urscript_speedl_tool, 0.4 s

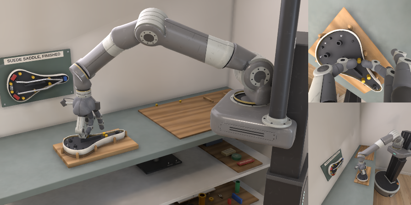R -286 743 1513, 0 100 0, 23 0 97, 10, tips 0 -19 158, 30 97 175, 0 15 160, -30 97 175. Base. Camera 803, 0 37 93, 100 1 0

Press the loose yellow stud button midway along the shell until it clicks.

speedl(in_tool([0.000, 0.000, -0.009, 0.00, 0.00, 0.00]), a=5)
rq_move(234)
set_thumb([0.000, 0.000, 0.000])
set_index([0.000, 0.049, -0.034])
set_middle([0.000, 0.000, 0.000])
set_ring([0.000, 0.051, -0.033])
set_base([0.000, 0.000, 0.000])
